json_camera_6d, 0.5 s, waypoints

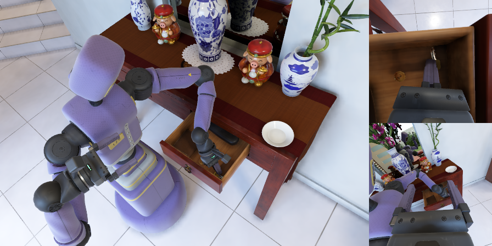R -145 63 594, 78 -52 34, 62 71 -33, 68. L 134 189 988, 44 80 40, -78 56 -27, 0. Camera 945, -12 -57 -81
{"right": {"position": [-0.145, 0.063, 0.594], "rotation": [0.067, -0.467, -0.882, 0.619, 0.713, -0.331], "gripper": 0.068}, "left": {"position": [0.134, 0.189, 0.988], "rotation": [0.445, 0.193, -0.875, -0.781, 0.562, -0.273], "gripper": 0.000}}

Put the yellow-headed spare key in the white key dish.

{"right": {"position": [-0.145, 0.063, 0.594], "rotation": [0.066, -0.468, -0.881, 0.619, 0.712, -0.332], "gripper": 0.068}, "left": {"position": [0.132, 0.174, 1.000], "rotation": [0.448, 0.195, -0.872, -0.779, 0.563, -0.275], "gripper": 0.000}}
